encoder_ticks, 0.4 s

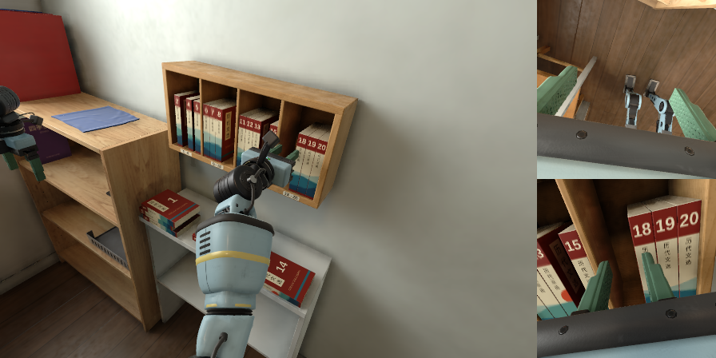R joints 104 65 -46 95 29 -43 46, 699 -488 415, 99 -15 0, -15 -99 1, 36. L joints 133 48 -83 103 101 -103 56, 505 249 222, 0 0 -100, 0 -100 0, 110. Torso joints 331. Base. Camera 128 -628 685, 82 25 -52, 36 -93 12
3230,2793,1528,3128,2381,1564,2571,36,3565,2596,1105,3218,3196,873,2689,110,331,0,0,2048

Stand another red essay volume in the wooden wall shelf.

3051,2913,1522,3328,2172,1554,2651,36,3565,2596,1105,3218,3196,873,2689,110,331,0,0,2048
